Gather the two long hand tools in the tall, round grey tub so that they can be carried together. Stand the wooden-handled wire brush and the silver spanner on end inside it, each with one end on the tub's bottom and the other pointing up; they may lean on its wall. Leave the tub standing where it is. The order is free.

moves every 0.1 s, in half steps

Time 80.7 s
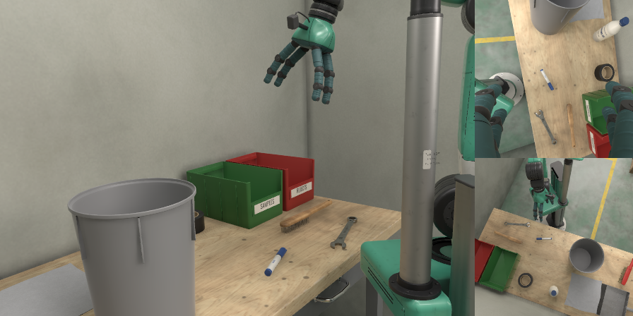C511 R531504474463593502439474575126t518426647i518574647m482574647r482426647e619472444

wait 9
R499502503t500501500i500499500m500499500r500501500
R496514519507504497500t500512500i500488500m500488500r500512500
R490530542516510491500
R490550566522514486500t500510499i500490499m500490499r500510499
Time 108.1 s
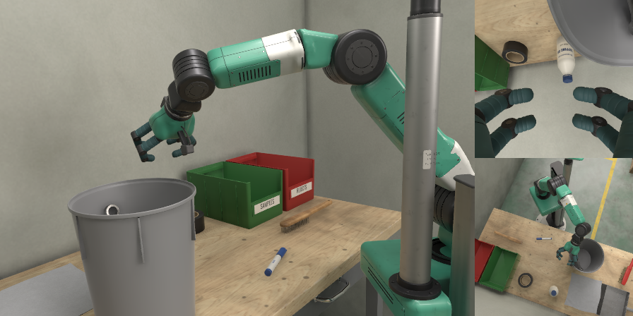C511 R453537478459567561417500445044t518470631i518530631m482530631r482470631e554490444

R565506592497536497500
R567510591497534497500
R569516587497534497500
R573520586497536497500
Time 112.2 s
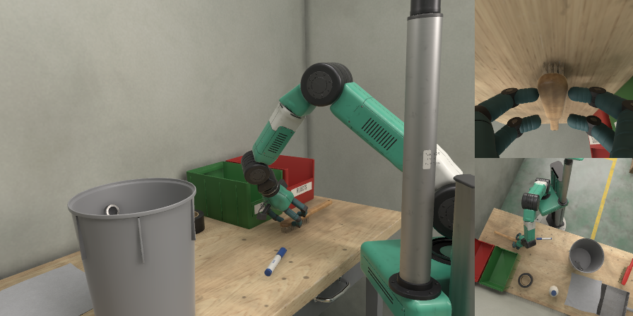C511 R535608543544579543430500571032t518476631i518524631m482524631r482476631e551504487

Rt500502500i500495500m500495500r500505500
Rt500501500i500499500m500495500r500505500
Rt500498500m500495500r500505500
Rm500495500r500505500
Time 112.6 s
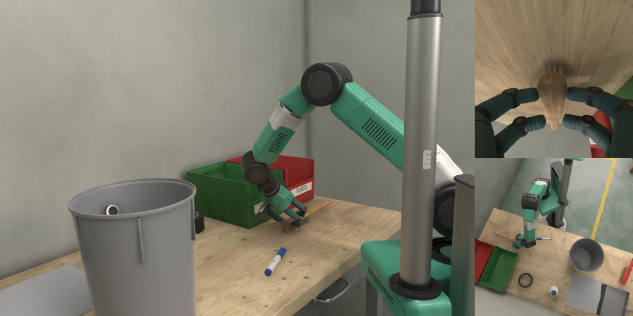C511 R535608543544579543430500571028t518477631i518521631m482517631r482483631e551504487

Rm500495500r500505500
Rm500495500r500505500
Rm500495500r500505500
Rm500495500r500505500
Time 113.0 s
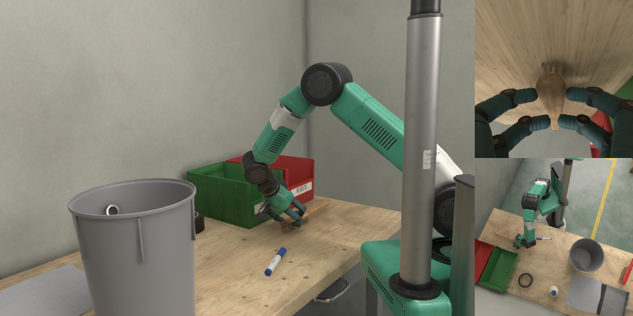C511 R535608543544579543430500571030t518475631i518521631m482512631r482488631e551504487

Rm500495500r500505500
Rm500495500r500505500
Rt500506499i500497499m500498499r500501499
Rt500509498i500493497m500496497r500504497
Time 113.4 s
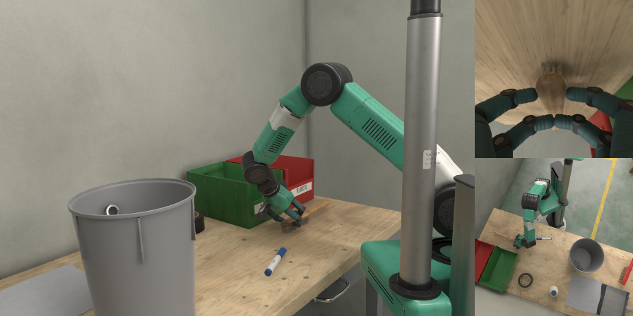C511 R535608543544579543430500571030t518475631i518521631m482507631r482493631e551504487

Rt500504499i500499499m500499499r500501499
Rt500504499i500495498m500496498r500504498
Rt500506498i500491496m500493497r500507497
Rt500507497i500488495m500491495r500509495
hold
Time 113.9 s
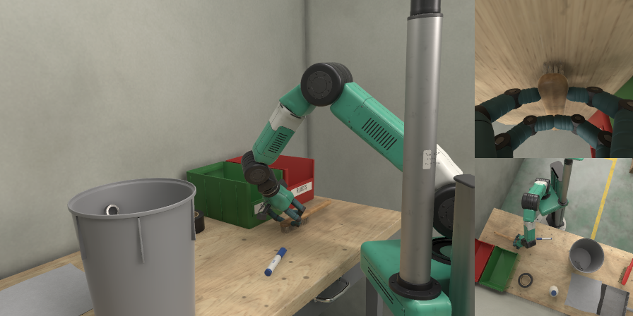C511 R535608543544579543430500571025t518480631i518521631m482506630r482494630e551504487

Rt500508497i500488495m500490495r500510495
Ri500489495
hold
hold
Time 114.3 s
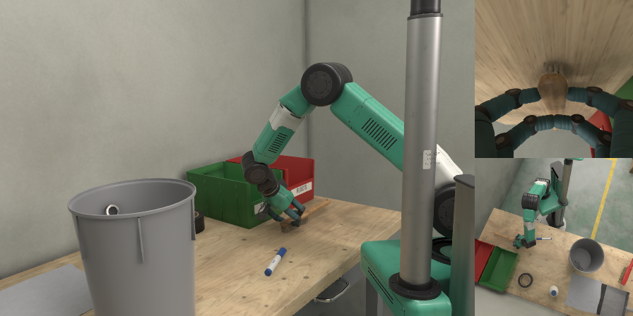C511 R535608543544579543430500571025t518480631i518521631m482506631r482494630e551504487

R503474501
R503444503i500490496m500492495r500508495
R508414508t500507497i500491497r500508496
R512398512m500492496
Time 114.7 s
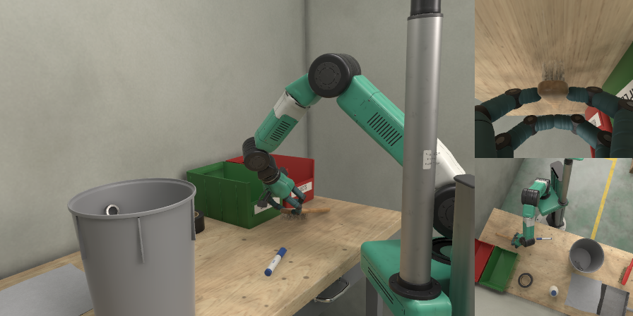C511 R536596544544579543430500571025t518480631i518521631m482506631r482494631e555499485

R520390520502502499500t500506497
R526390524r500507496
R534392531m500493496
R537396538501500497500
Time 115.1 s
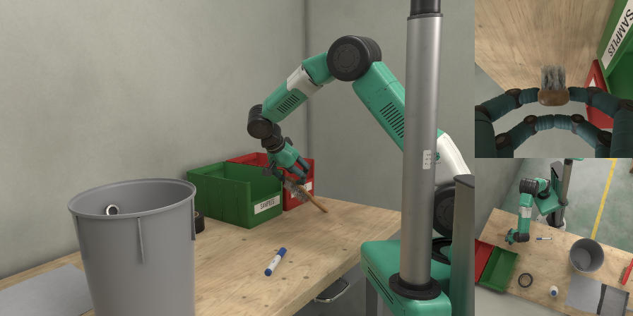C511 R541577548544579543430500572025t518480631i518521631m482506631r482494631e566490482

R540398541503500497500
R537400538505498496500
R531400530505490496500
R521402522505478496500
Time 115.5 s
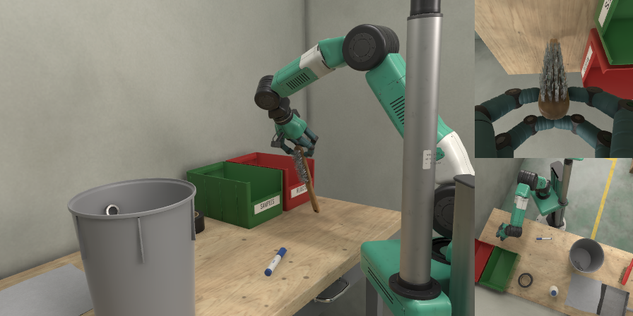C511 R549555556544577547427500568025t518480631i518521631m482506631r482494631e574485480

R513404514505468496500
R503408507505462496500
R496408502505462496500
R490408498505462498500
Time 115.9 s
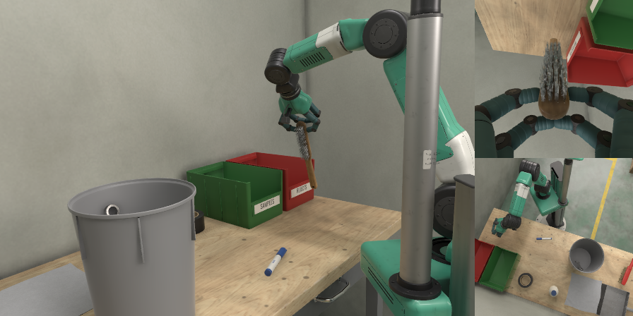C511 R549536558533574559412500548025t518480631i518521631m482506631r482494631e583479473

R484408494505460498500i500491496
R479412487505460498500
R473414484505460498500
R467416480506460499500
